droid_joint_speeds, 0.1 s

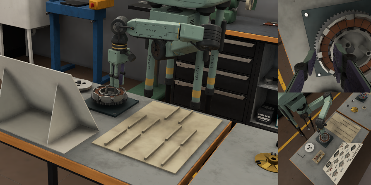R joints -62 111 72 127 63 91 -150, 571 -46 82, 1 0 -100, 99 -15 1, 32. Torso joints 604. Base. Camera 1826 771 655, -80 -45 -38, -51 86 5

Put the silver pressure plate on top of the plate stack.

[0.61, 0.02, -0.09, -0.19, -0.08, 0.16, 0.74, 0.76, 0.000, 0.000, 0.000, 0.00]
